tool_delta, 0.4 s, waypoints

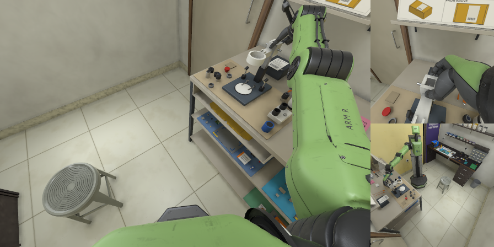R 423 352 703, -25 87 44, 82 -5 56, 38, tips 14 19 124, 24 72 125, 7 72 125, -11 43 55. Base. Camera 595, 0 82 58, 100 0 0

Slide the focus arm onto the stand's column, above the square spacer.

R474497544501500501485t509540485i498482495m499482493r500500500 B500500500
